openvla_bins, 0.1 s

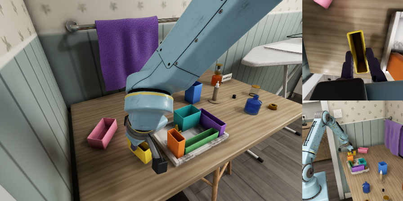R -42 122 406, -20 67 71, 74 -37 56, 25. Base. Camera 385, -4 -85 -52

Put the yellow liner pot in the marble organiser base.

132 112 124 126 115 120 55 128 128 128
